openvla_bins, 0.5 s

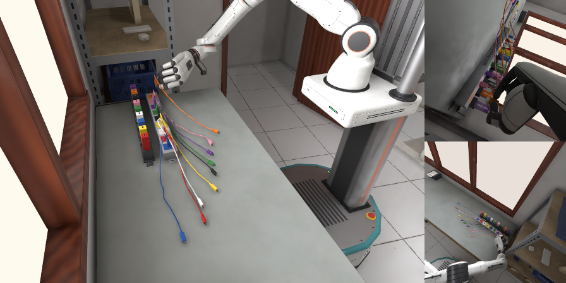R -247 -255 1248, -94 31 12, 11 64 -76, 1, tips 24 49 155, 26 80 158, 9 64 89, -14 61 79, -32 60 72. Base. Camera 651, 0 -80 -61

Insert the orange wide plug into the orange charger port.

116 138 137 120 117 117 0 128 128 128 128 128 128 128 128 128 128 128 128 128 128 128 128 128 128
